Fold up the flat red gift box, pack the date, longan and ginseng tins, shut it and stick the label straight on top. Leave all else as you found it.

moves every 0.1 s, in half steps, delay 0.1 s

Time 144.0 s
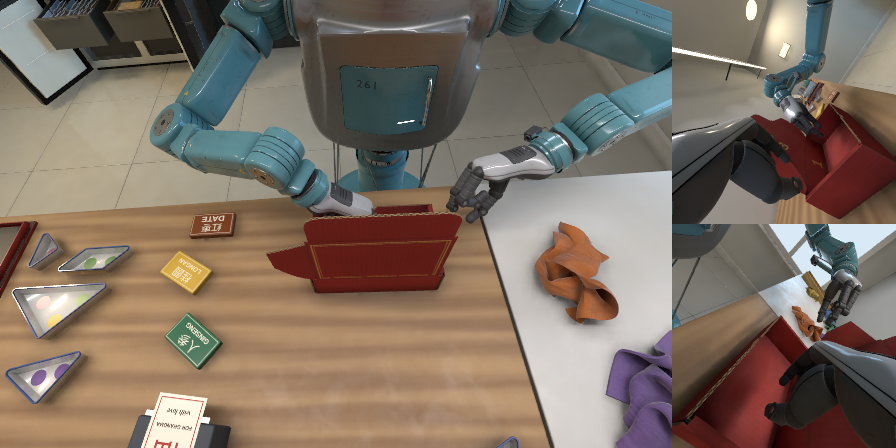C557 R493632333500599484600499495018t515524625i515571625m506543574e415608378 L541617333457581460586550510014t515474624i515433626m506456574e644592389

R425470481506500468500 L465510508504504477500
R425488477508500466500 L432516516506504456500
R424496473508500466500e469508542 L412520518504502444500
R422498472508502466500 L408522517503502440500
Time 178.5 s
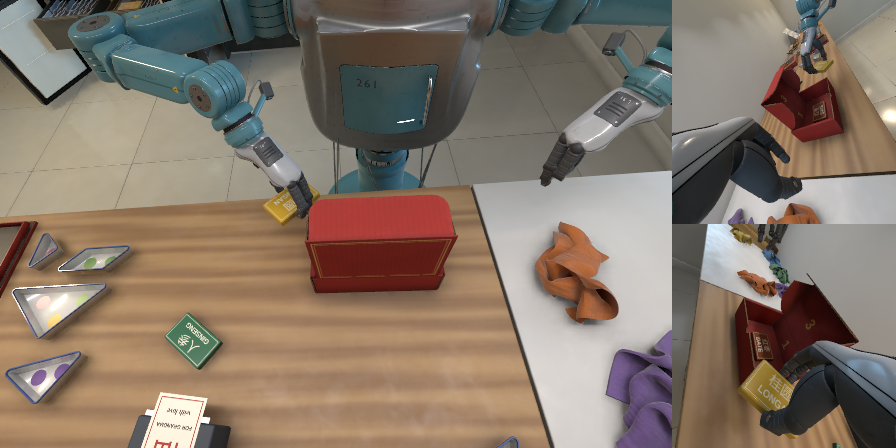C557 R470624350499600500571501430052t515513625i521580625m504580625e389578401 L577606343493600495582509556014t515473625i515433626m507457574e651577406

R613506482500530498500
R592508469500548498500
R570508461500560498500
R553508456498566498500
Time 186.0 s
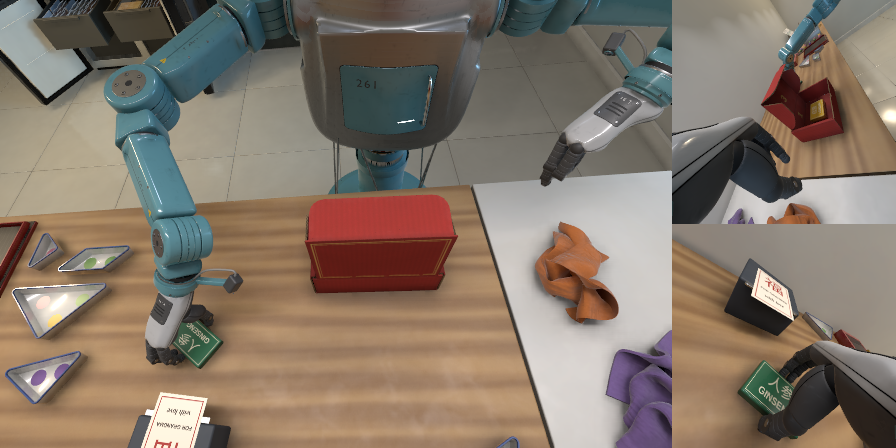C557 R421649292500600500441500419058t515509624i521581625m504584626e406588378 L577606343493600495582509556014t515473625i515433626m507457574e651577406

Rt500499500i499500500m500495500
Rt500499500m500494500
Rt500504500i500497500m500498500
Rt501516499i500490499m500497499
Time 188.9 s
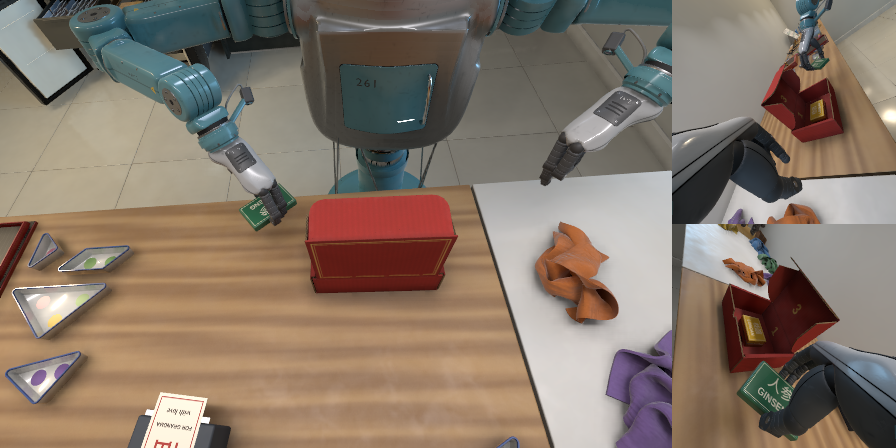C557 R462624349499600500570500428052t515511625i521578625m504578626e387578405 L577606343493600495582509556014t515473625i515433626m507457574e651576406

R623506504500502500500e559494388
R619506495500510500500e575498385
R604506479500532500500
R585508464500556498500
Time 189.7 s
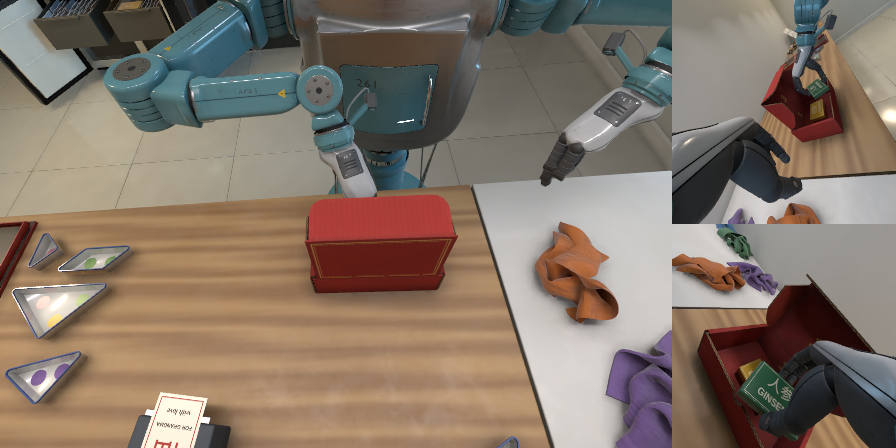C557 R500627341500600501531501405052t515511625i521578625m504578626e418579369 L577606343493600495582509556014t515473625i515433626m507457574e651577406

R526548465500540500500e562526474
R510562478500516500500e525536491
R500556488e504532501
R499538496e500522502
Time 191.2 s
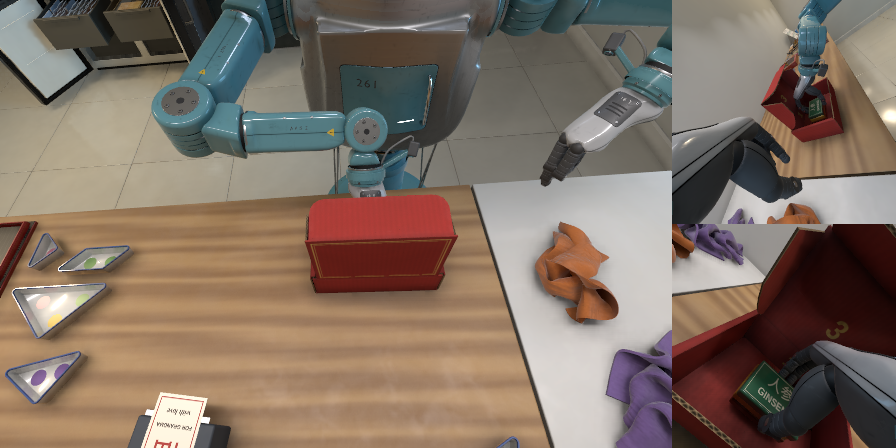C557 R506641333500600500502500400057t515508625i521580626m504580626e432587363 L577606343493600495582509556014t515473625i515433626m507457574e651577406

Rt500494500i500508500m500508500
R500498500t500497500
Rt500500499
Rt500501500
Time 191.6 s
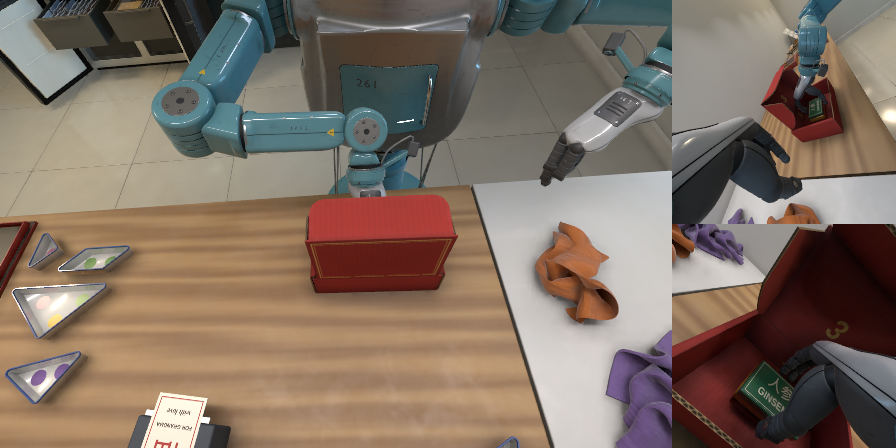C557 R506641333500600500502500400069t515503625i521588626m504588626e432587363 L577606343493600495582509556014t515473625i515433626m507457574e651577406

Rt500501500
R500494500
R500472502
R497448507500498500500
R487436521500484500500
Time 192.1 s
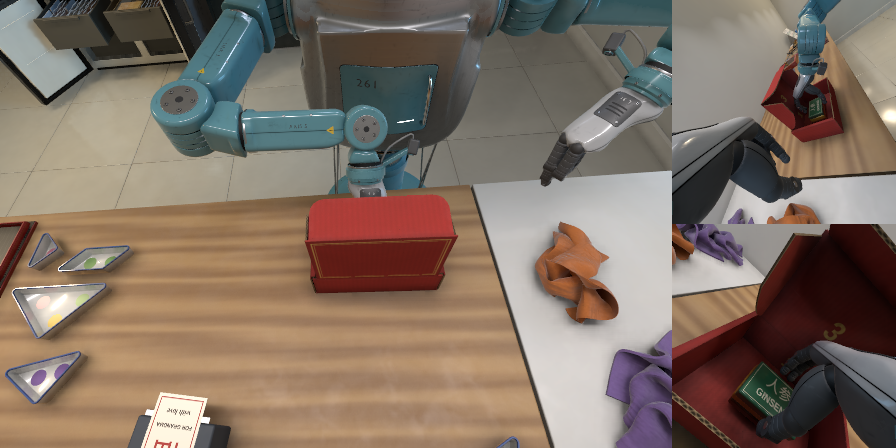C557 R506639333500600500502500400068t515505625i521588626m504589626e432585362 L577606343493600495582509556014t515473625i515433626m507457574e651577406

R476438537500464500500e443458523
R464456545500448500500
R458478546500438500500
R451490543502434500500
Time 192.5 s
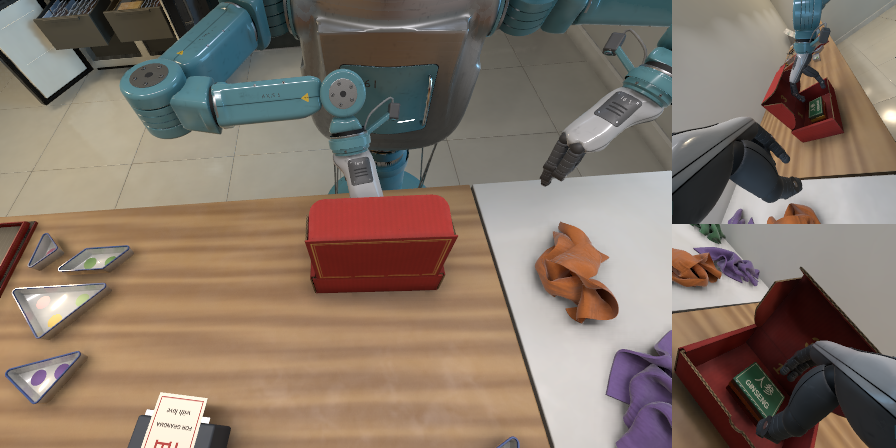C557 R501627340500600500524500403068t515505625i521588626m504589626e421578367 L577606343493600495582509556014t515473625i515433626m507457574e651576406

R441492543502434500500
R419492535500446500500
R396492523500460500500e405492613
R384494511502478500500e418492619
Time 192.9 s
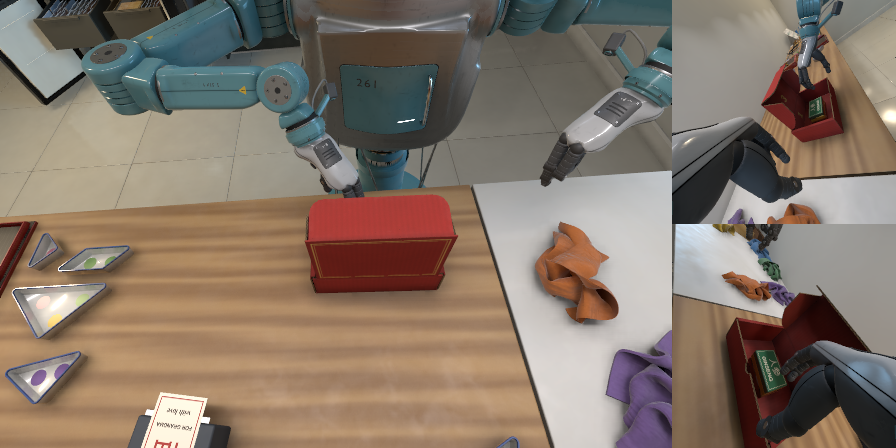C557 R488625349500600500565500424068t515505625i521588626m504589626e400578383 L577606343492600495582509556014t515473625i515433626m507457574e651576406

R380494501e437496613
R380490497
R382480501
R396452509
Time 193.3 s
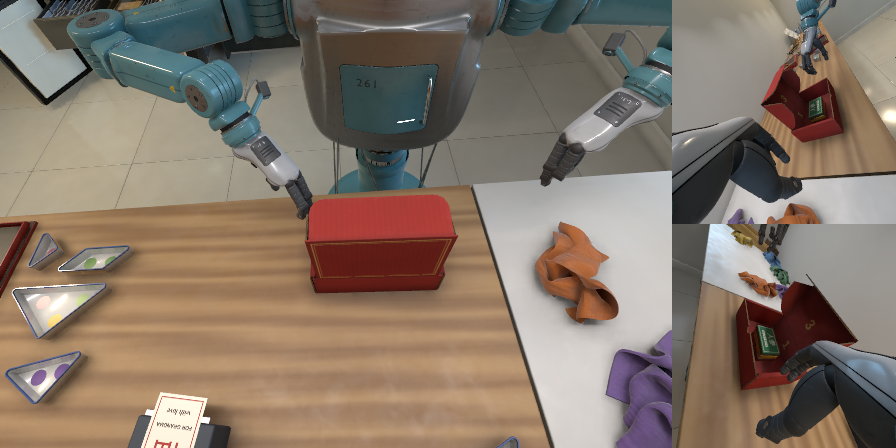C557 R463623350500600500572500430068t515505625i521588626m504589626e386577408 L577606343492600495582509556014t515473625i515433626m507457574e651577406

R417430513
R453448511
hold
hold
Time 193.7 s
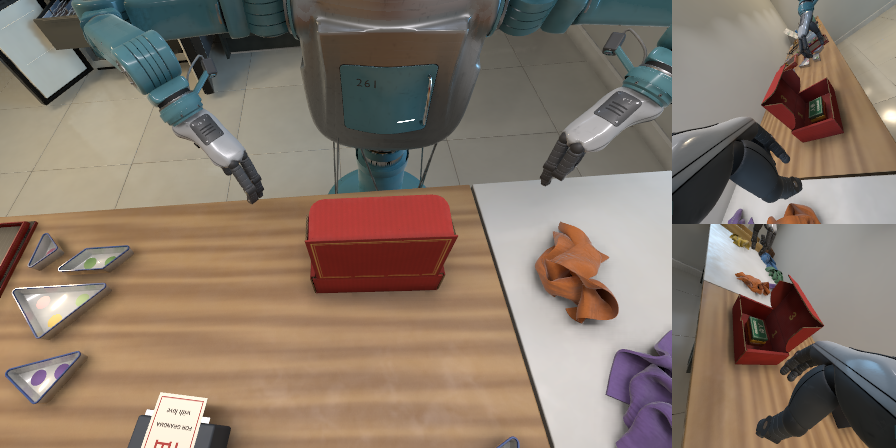C557 R446612352500600500572500430068t515505625i521588626m504589626e382575422 L577606343493600495582509556014t515473625i515433626m507457574e651577406

R500500500500500500500
R500500500
hold
hold
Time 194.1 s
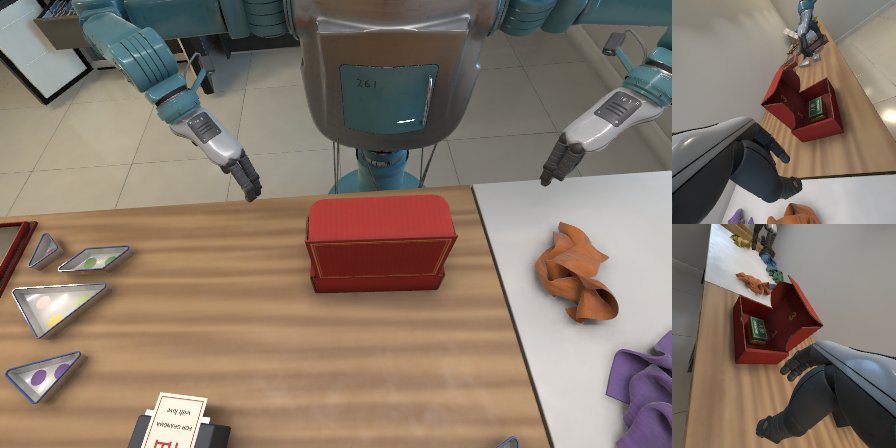C557 R445612352500600500572500430068t515505625i521588626m504589626e382575423 L577606343493600495582509556014t515473625i515433626m507457574e651577406

Lt500504501i500494501m499500504
Lt500516502i500483502m499498519
Lt500529501i501474501m497478542
Lt501532498i505471498m497445545
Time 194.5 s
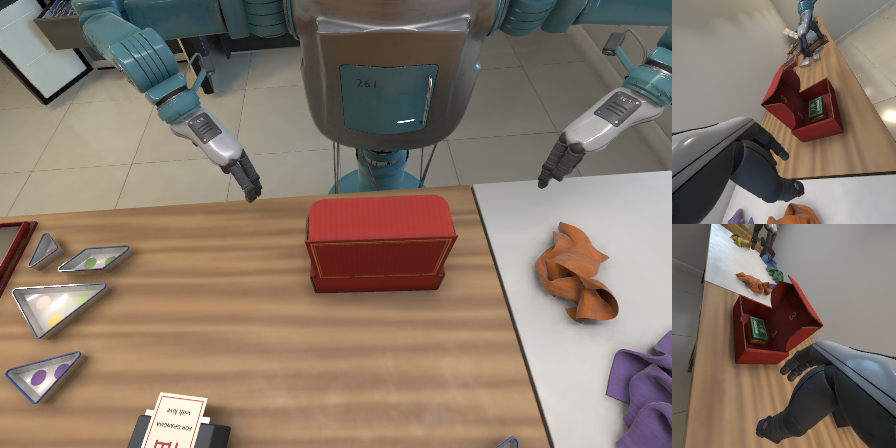C557 R445612352500600500572500430068t515505625i521588626m504589626e382575422 L577606343493600495582509556027t514482626i515422628m506457586e651577406

Lt501525496i506479497m499446531
Li505487497m500461511
Li502494498m501482500
Lm500490499
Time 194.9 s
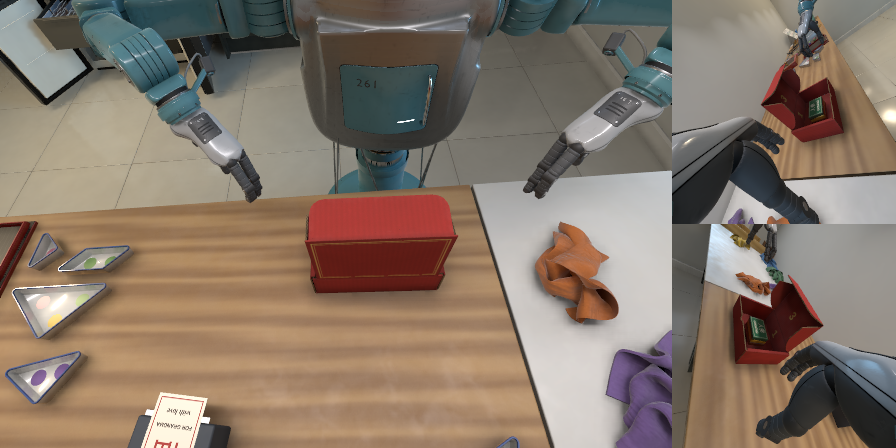C557 R445612352500600500572500430068t515505625i521588626m504589626e382575422 L577606343493600495582509556096t515511623i521396625m504402626e651577406

hold
hold
Lm500499500
Lt500497501i500498500m500502501
L493490475502496498500t500489502i500503500m500507501
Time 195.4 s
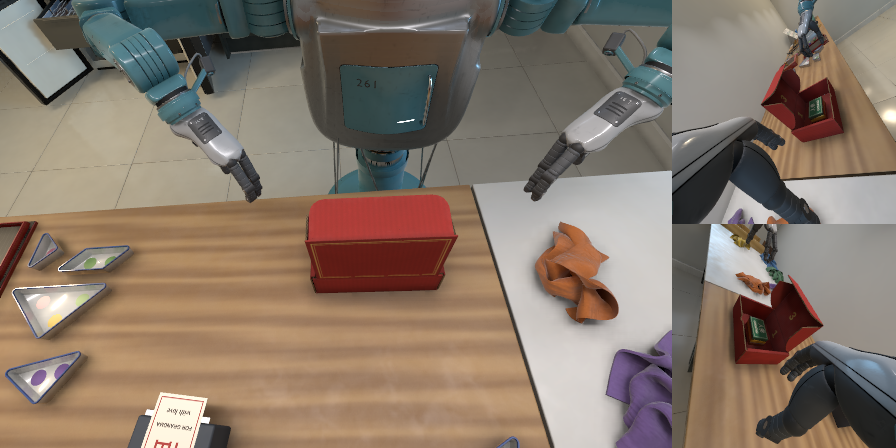C557 R445612352500600500572500430068t515505625i521588626m504589626e382575422 L577606343493600495582509556096t515512623i521399626m504394625e651577406

L480472435504488497500t500484501i500509500m500513500
L470460404503484495500i500512500
L469458396503482495500t500490500i500510500m500511500
L470458400503482495500t500498500i500501500m500502500
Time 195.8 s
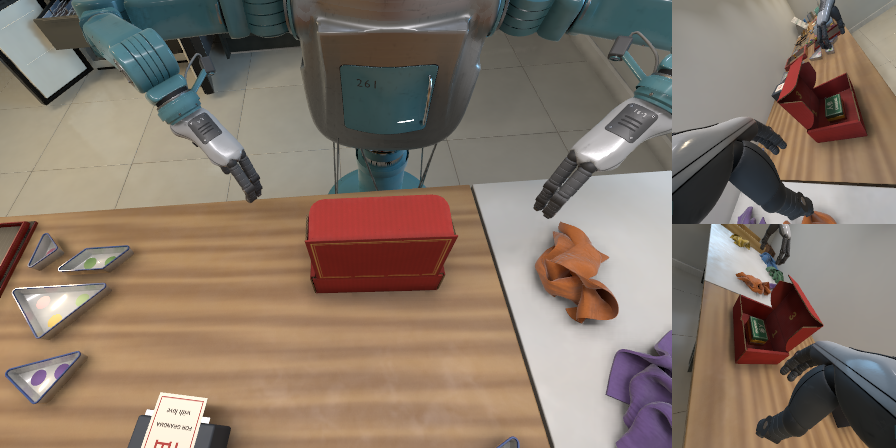C557 R445612352500600500572500430068t515505625i521588626m504589626e382575422 L572600329495600497577506563074t516497624i521409626m504406625e646581390

L472458399503482495500t500490500i500506500m500506500e432486405
L471456397503482495500t500498500i500503500
L469456398501482496500t500494500i500503500m500502500
L476468425501486496500t500488499i500508500m500505500
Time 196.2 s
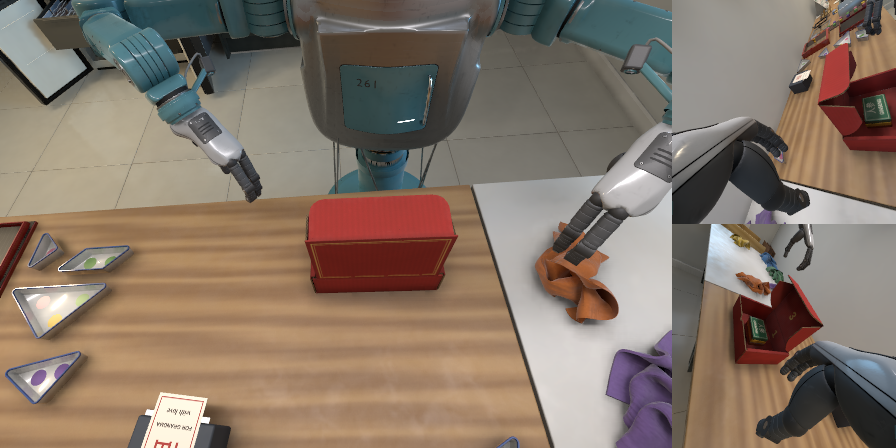C557 R445612352500600500572500430068t515505625i521588626m504589626e382575422 L566591307498600500569501573062t516490625i521414626m504412625e631580369

L490486465499492496500t500502500i501500500m500501500
Li500499500
L502500500
hold
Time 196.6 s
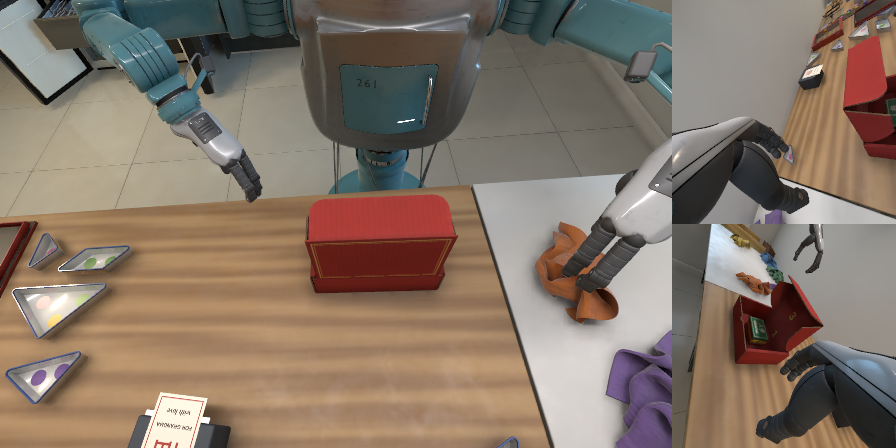C557 R445612352500600500572500430068t515505625i521588626m504589626e382575422 L564588300500600500565499576061t515490625i521415626m504414625e623576362

B498496502
B493486506
Lt500501500 B486472511
B480460516
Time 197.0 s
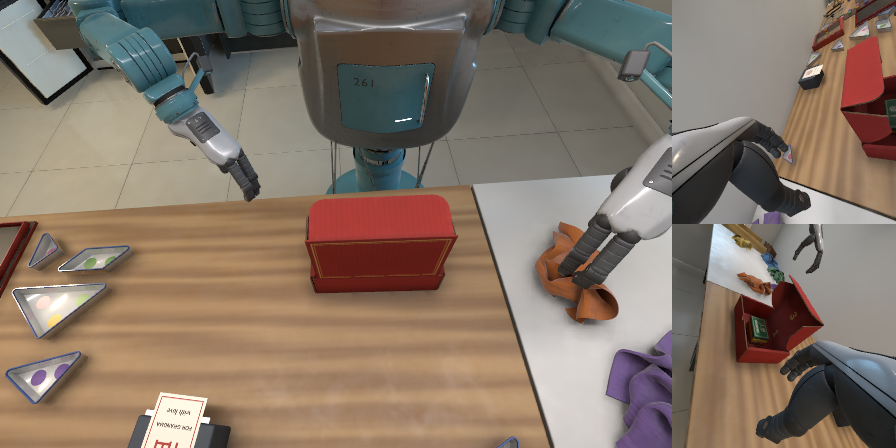C557 R443612353500600500572500431068t515505625i521588626m504589626e380575423 L563588303500600500564500577063t515492625i521414626m504414625e622576364

B476452520
B475450521
B476452521
B479458518
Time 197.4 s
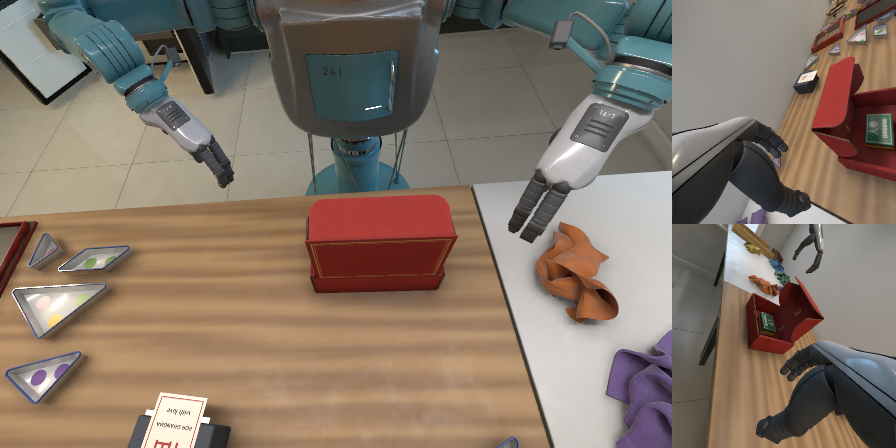C557 R429612361500600500576500435068t515505625i521588626m504589626e364575426 L551588318500600500559500580064t515493625i521414626m504414625e608576381

B483467514
B490480508
hold
hold
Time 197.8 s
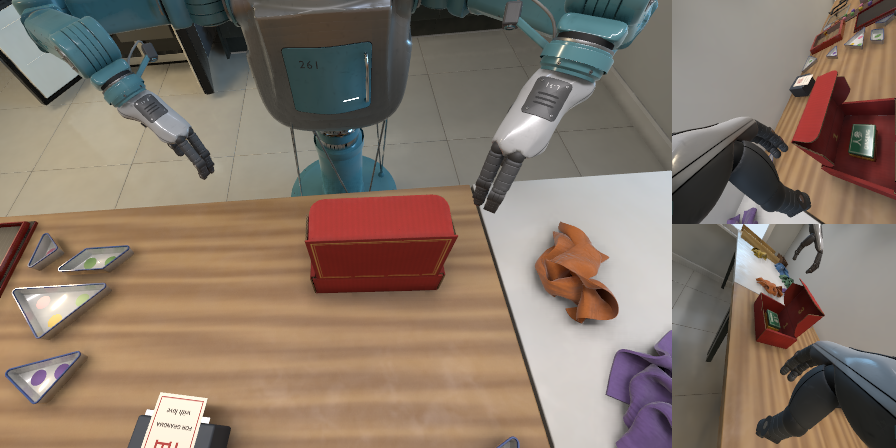C557 R420612365500600500579500438068t515505625i521588626m504589626e350575429 L544587327501600500556500583064t515493625i521414626m504414625e596576394

hold
hold
hold
hold
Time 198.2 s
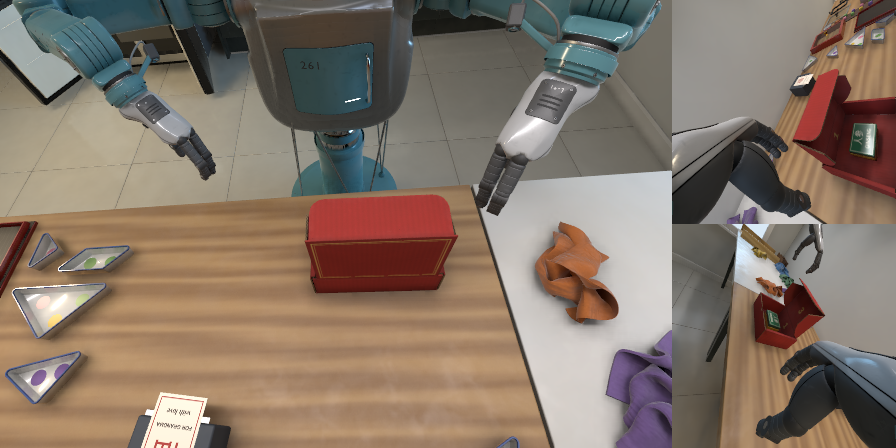C557 R421612365500600500579500438068t515505625i521588626m504589626e351575428 L545588326500600500557500583064t515493625i521414626m504414625e597576394

hold
hold
L458500481509478496500m500501500
L416500462519454494500t500494500i500505500m500507500
L392500455525444491500t500489500i500510500m500512500
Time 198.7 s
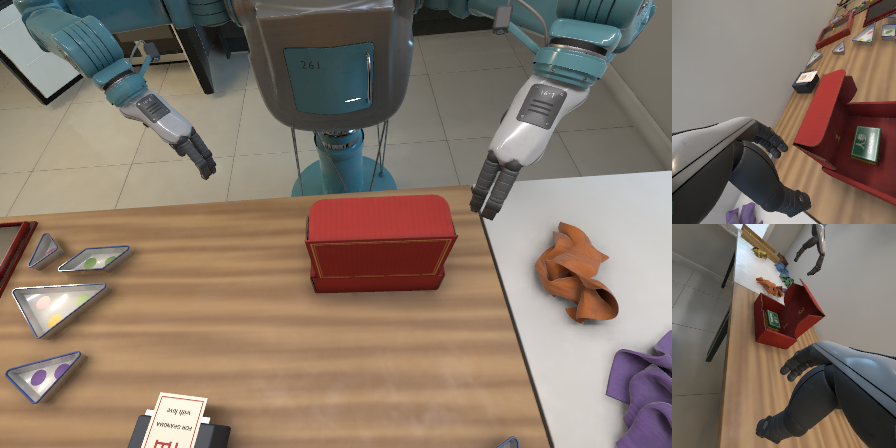C557 R422612365500600500579500438068t515505625i521588626m504589626e351575428 L540588324501600505547495588064t515493625i521414626m504414625e594575391

L396500456523444492500i500510500
L403502459521446494500t500497500i500504500m500505500
L412510463519452494500t500497500i500504500m500502500
L439526479513468496500m500501500
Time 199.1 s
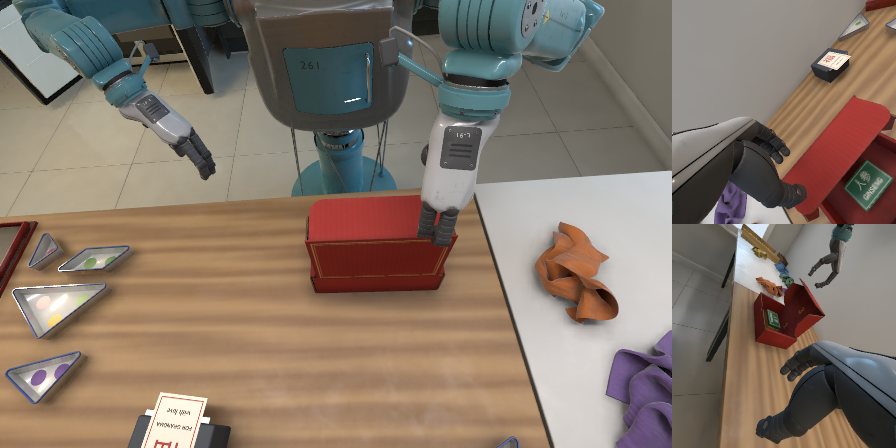C557 R421612365500600500579500438068t515505625i521588626m504589626e351575428 L518588316500597523509477597045t515484625i521423626m504425625e568567378

L473540497506486497500t500492499i500507499m500503500
L497548507t500499500i500501500m500501500
L500548512496500501500m500499500e529526501
L497536531484500501500t500502500
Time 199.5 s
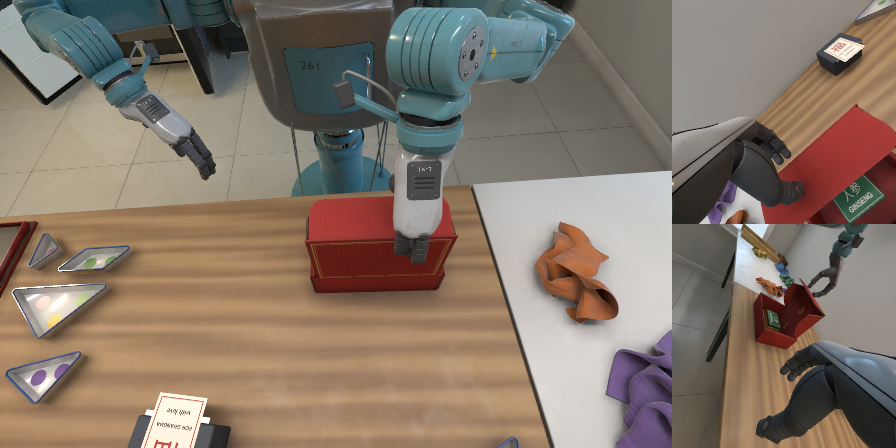C557 R421612365500600500579500438068t515505625i521588626m504589626e351575428 L513597315500596527499473596037t515480624i521427625m504427625e559568375

L499526553473500499500m500499500
L501524563467500500500
L500532565469500499500
L497538564474500501500
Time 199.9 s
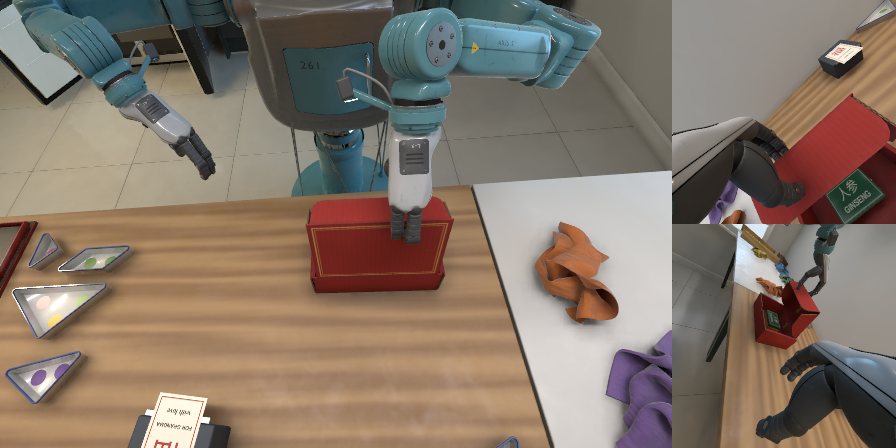C557 R421612365500600500579500438068t515505625i521588626m504589626e351575428 L513603325500600508498492600040t515480624i521426626m504425625e572575378

L497544560474500501500
L497552553471500499500i501500499
L499556549471500497500
L500556543469500497500
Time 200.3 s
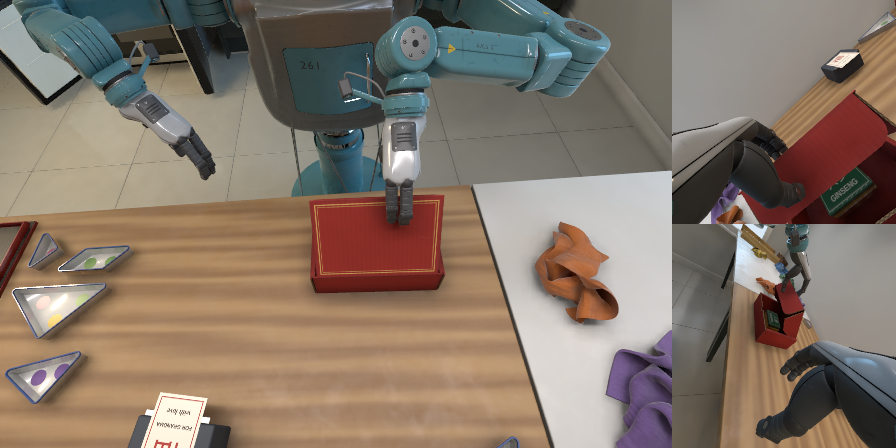C557 R421612365500600500579500438068t515505625i521588626m504589626e351575428 L512612336500599486498514599042t515482624i521425625m504425625e581583382

L498554535467502500500t500499500e517538515
L499554529465502500500m500501500e515538516
L498552525469500499500t500496500i499501500
L499542518487500498500t501491499i499503500m500503500
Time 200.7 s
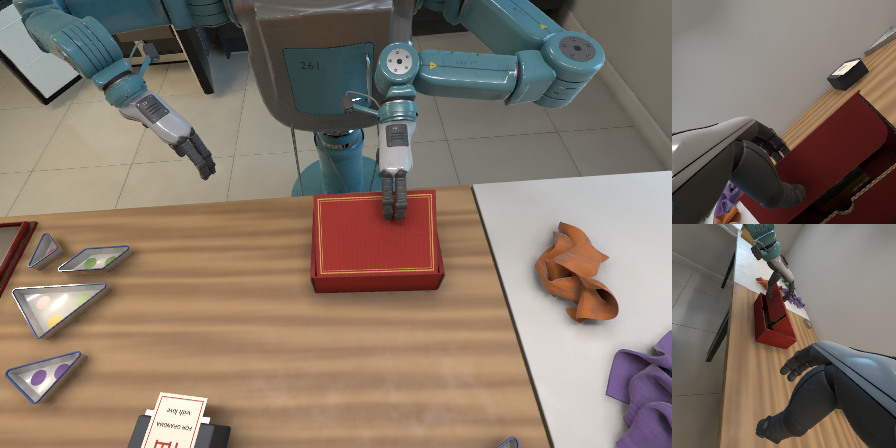C557 R421612365500600500579500438068t515505625i521588626m504589626e351576428 L512622343500593462499538593043t515483625i522425625m504424625e585591386

L498532511508500499500
L501522504524500500500t501494499i500503500m500503499
L500518502533500500500
L500528502531500501500t500498500i500501500m500502500
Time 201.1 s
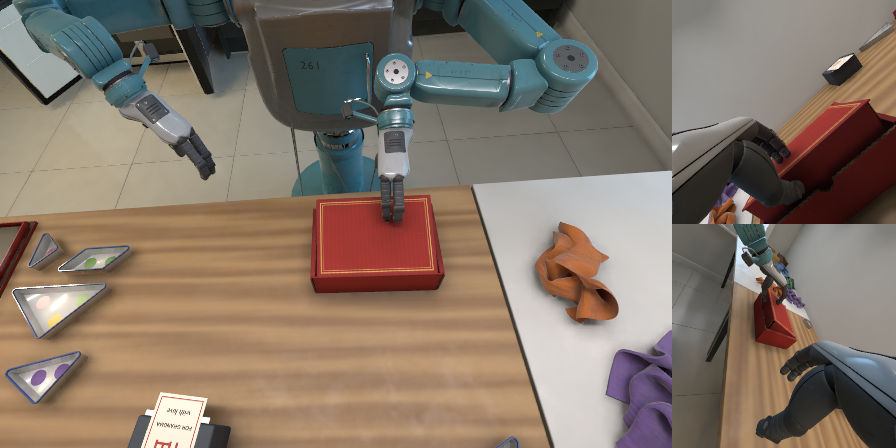C557 R421612365500600500579500438068t515505625i521588626m504589626e351575428 L512628345500595469498531595038t515479624i521427625m504425625e585595387

L499542504526500499500t500499500i500499500m500501500
L499536504516500499500t499500500
L500520500t500499500m500503500
L500518500
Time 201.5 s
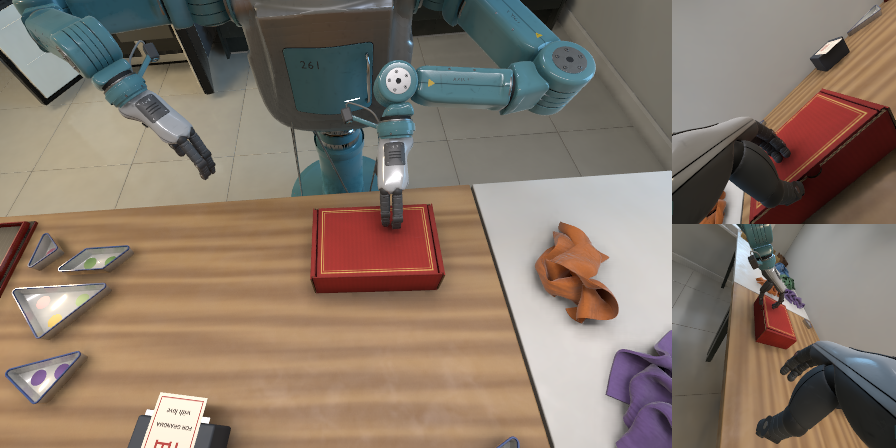C557 R421612365500600500579500438068t515505625i521588626m504589626e351575428 L512633347500598482498518598040t515480624i521426625m504423625e585595387

Lt500497500i500501500
hold
hold
R504500455486514490500t500502500i500498500m500497500 L502480498t500498500e501480496
R510502411472526483500t500508500i500492500m500492500 L504452497502504500500t500499500i500499500m500502500
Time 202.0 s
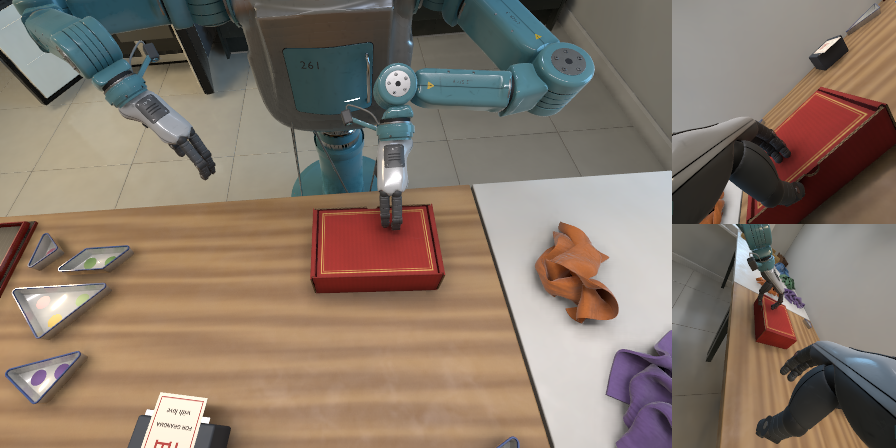C557 R421612365500600500579500438068t515505625i521588626m504589626e351575428 L512634347500598483498517598040t515480624i521427625m504423625e585596387

R513502394467530477500t500511500i500489500m500488500 L517436491502522500500t500502500i500497500m500499500
R513502394465532478500t500511500i500489500m500488500 L532440488504540497500t500504500i500496500m500497500
R513502394464534478500t500510500i500488500m500487500 L546452486504554497500t500504500
R513504392464534478500t500510500i500487500m500488500 L550466483504562497500
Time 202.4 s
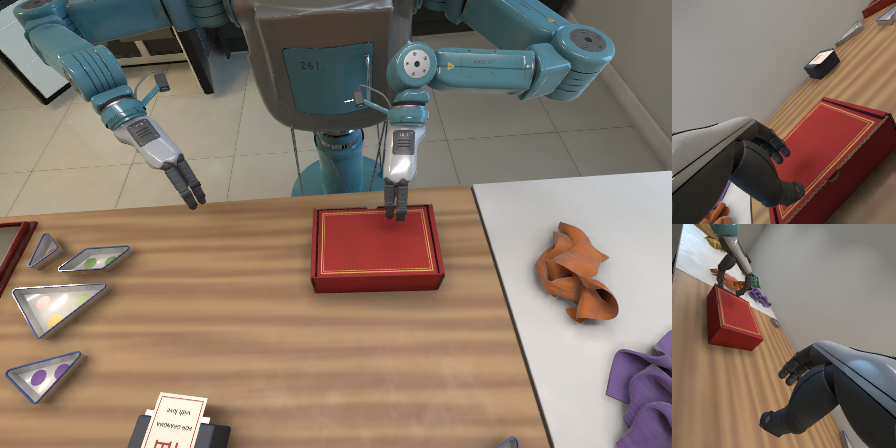C557 R424612344512597478563475426049t515514625i521578626m504578626e352577424 L515623345499599485513515598041t515481624i521424625m504425625e591588390

R515504392465532476500t500510500i500494500m500494500 L551472481504564499500
R517504393465530476500t500505500i500497500 L551474479502564500500
R517504393463532476500t500505499i500494499m500496499 L551472481502564498500
R517504393464532478500t500501500i500497500m500498500e548576440 L551472481504564497500
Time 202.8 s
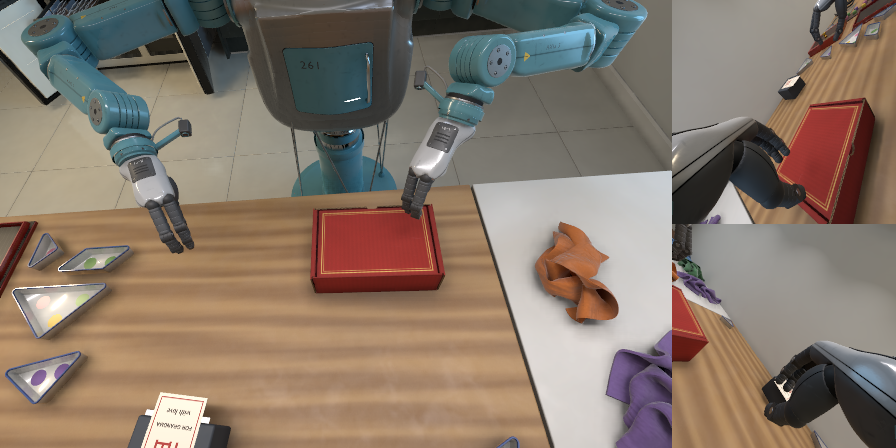C557 R427613320519586452538448424028t515525625i521568626m504568626e357584413 L526616342494599489555512582045t515483624i521423625m504423625e605583403

R517504391464532478500t500503499i500497499m500498499e562584438 L551472481504564497500
R517504391463534476500t501510498i500495499m500497499e576594439 L549474481504566497500
R517506391463534476500t500502500i500501500m501500500 L547474481504566497500
R516508397467532477500 L544476484502562498500
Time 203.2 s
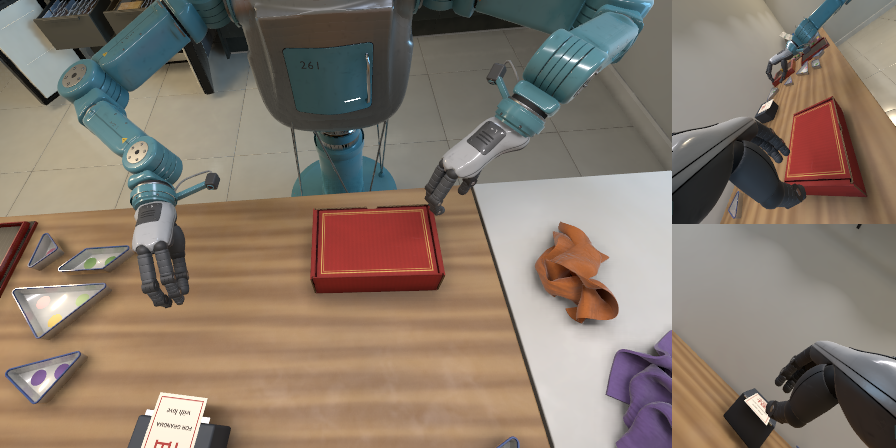C557 R431612297517567428511426434021t516529624i521564625m504565625e369601401 L537610338492600494587510549045t515483624i521423625m504423625e606582404

R511508437479522486500t499496501m500502500 L527484491502540500500
R504504477
R498498498 L500498502500502498500
L500500500
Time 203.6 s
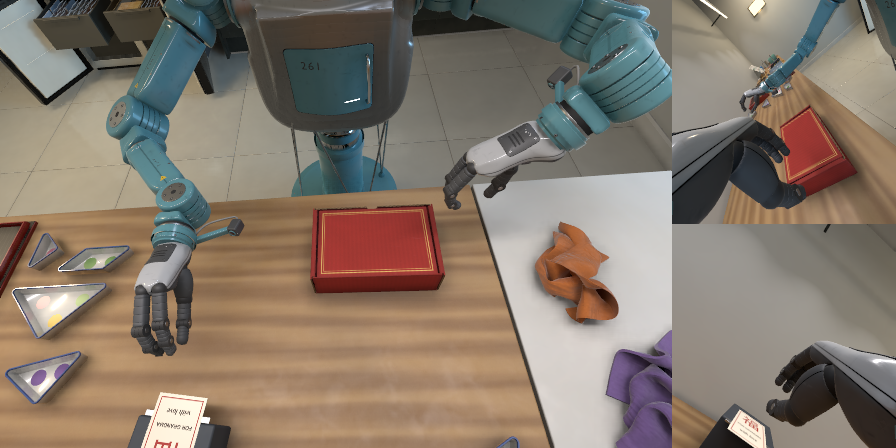C557 R433613282512554416494416445022t515528624i521565625m504566625e384614394 L543607336491600499597509522045t515483624i521423625m504423625e602581399

R500504498
R497516494
R494530491
R497528492
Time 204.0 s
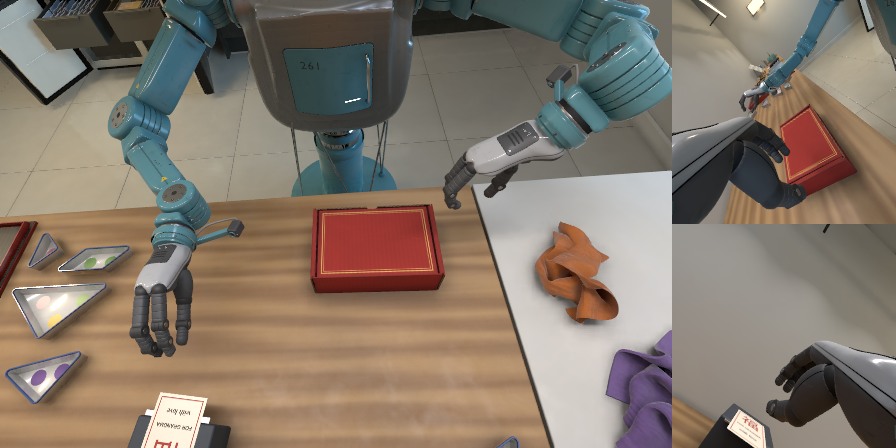C557 R432614282512553416494416446022t515528624i521565625m504566625e385614394 L543607336492600498597509522045t515483624i521423625m504423625e602581399

R499518494
R500508498
hold
hold
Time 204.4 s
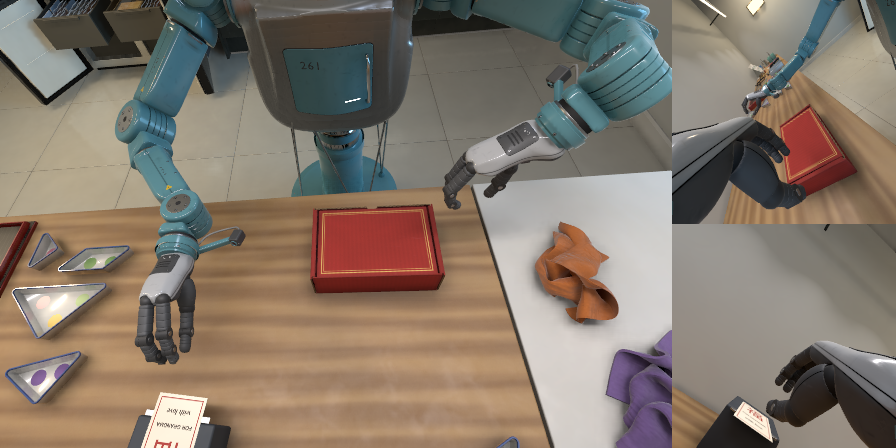C557 R432619281512553416494416446022t515528624i521565625m504566625e386617394 L543607336492600498597509522045t515483624i521423625m504423625e602581399

hold
hold
R496536491e514512499
R494570479e531526501
R495574470
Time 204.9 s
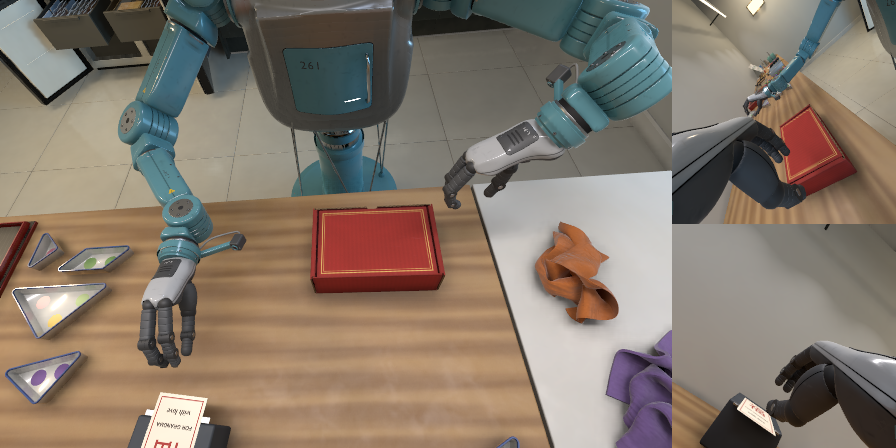C557 R431623279511553416494416446022t515528624i521566625m504566625e387617394 L543607336492600498597509522045t515483624i521423625m504423625e602581399

R496554466
R496530464
R495514462
R495504462
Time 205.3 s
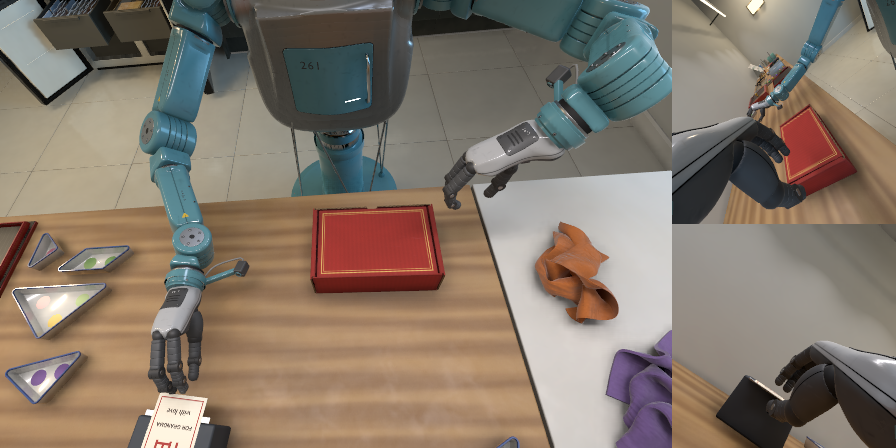C557 R430633272512553416494416446022t515528624i521566625m504566625e396622392 L543607336492600498597508522045t515483624i521423625m504423625e602581399

R496502466
R498502478
R498500488
R499500494
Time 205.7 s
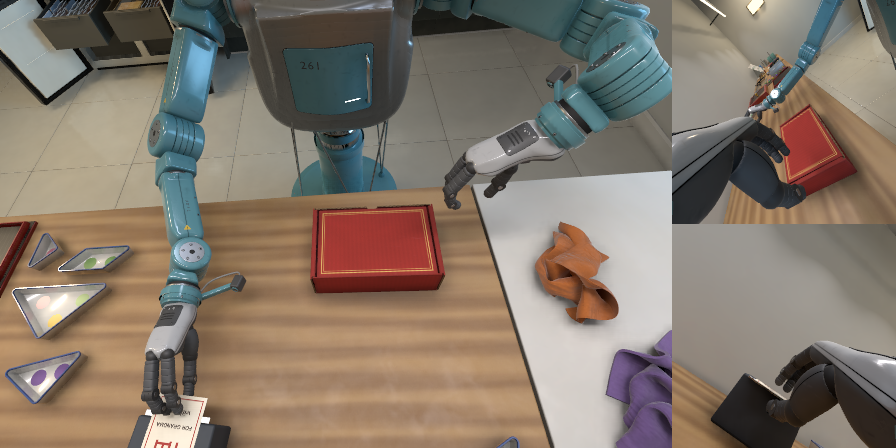C557 R430634266512553416494416446022t515528624i521566625m504566625e403620388 L543607336492600498597508522045t515483624i521423625m504423625e602581399

hold
hold
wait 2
R500500498t500503500i500498500m500498500
R499500494t500505500i500495500m500496500
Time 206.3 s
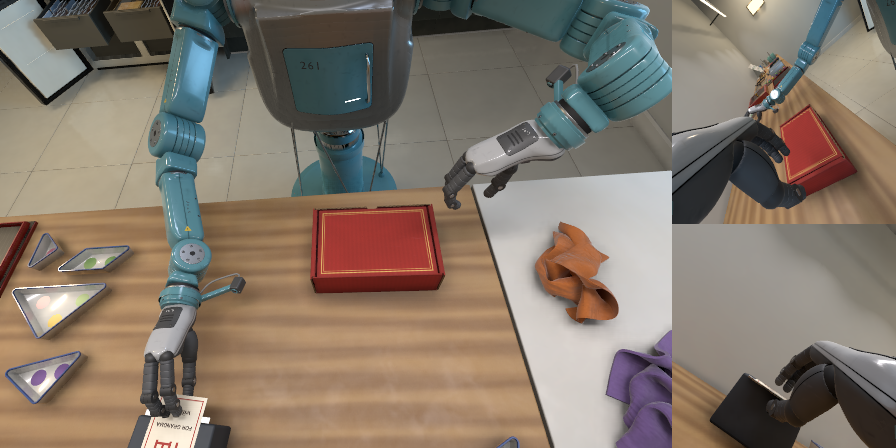C557 R430634266512553416494416446022t515528624i521566625m504566625e404619387 L543607336492600498597509522045t515483624i521423625m504423625e602581399

Rt500505500
Rt500504500i500495500m500496500
Rt500504500i500495500m500496500
Rt500504500i500495500m500496500
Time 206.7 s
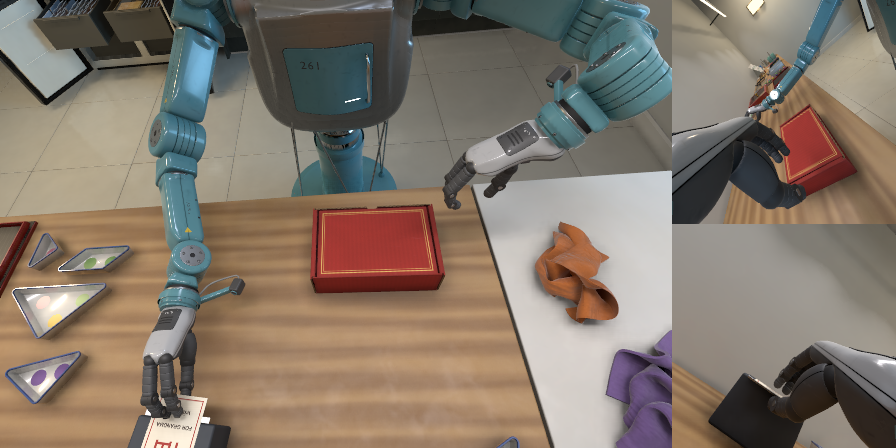C557 R430634265512553416494416446012t515533624i521560625m504562625e405618386 L543607336492600498597508522045t515483624i521423625m504423625e602581399

Rt500504500i500495500m500496500
Rt500504500i500495500m500496500
Rt500504500i500495500m500496500
Rt500504500i500495500m500496500
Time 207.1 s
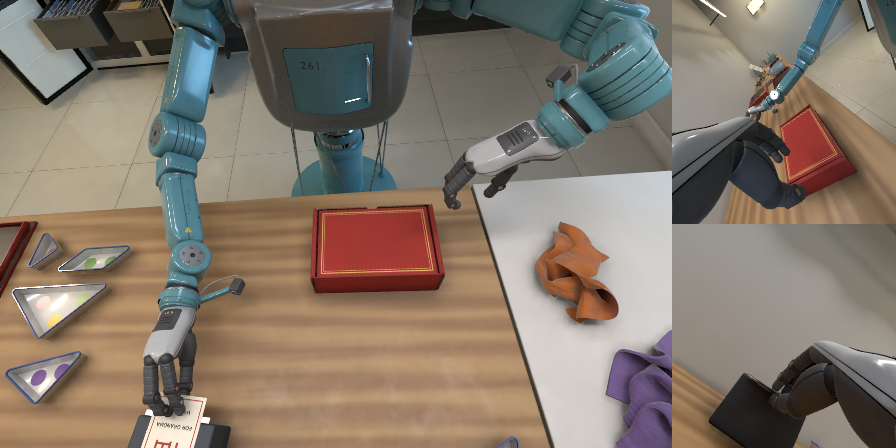C557 R430634265512553416494416446003t515537624i521555626m504557625e405618386 L543607336492600498597509522045t515483624i521423625m504423625e602581399

R500494502t500505500i500499499m500501500
R501486504t500503499i500496498m500499499
R501474506t500507498i499493497m500498499
R500462510t501511495i499491496m500496498
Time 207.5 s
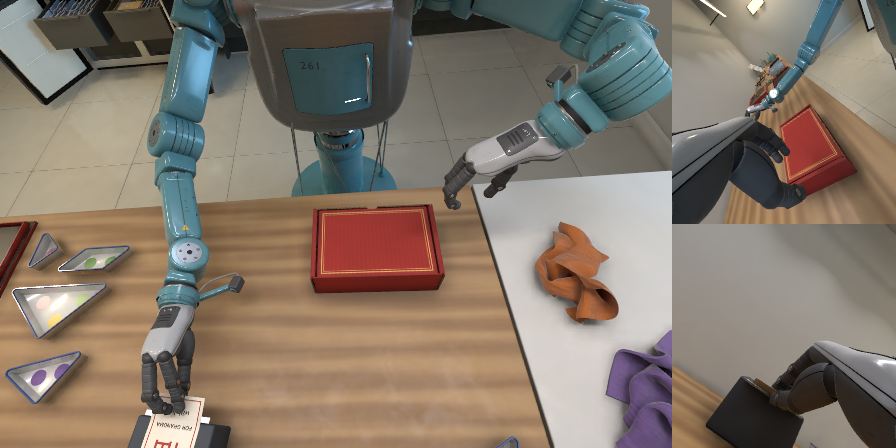C557 R430631266512553416494416446000t515538625i521550625m504556625e403619387 L543607335492600498597508522045t515483624i521423625m504423625e602581399

R501446518t502514494m500496498
R503432526t503516495m500495499e446472506
R504424536t503516495e437464509
R504424546e437464513
